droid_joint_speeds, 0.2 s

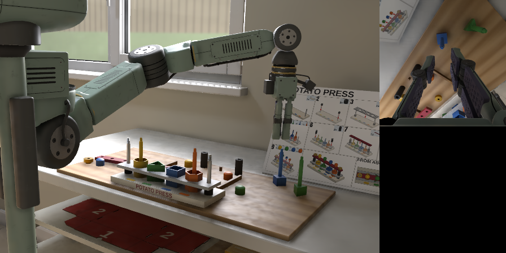R joints -13 112 86 66 71 102 -9, 784 -229 963, -1 0 -100, -72 -69 0, 26. Torso joints 571. Base. Camera -202 -748 1184, 75 63 -19, 65 -76 3

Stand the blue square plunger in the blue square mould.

[0.02, -0.08, 0.05, 0.03, 0.05, -0.08, -0.03, 0.78, 0.000, 0.000, 0.000, 0.00]
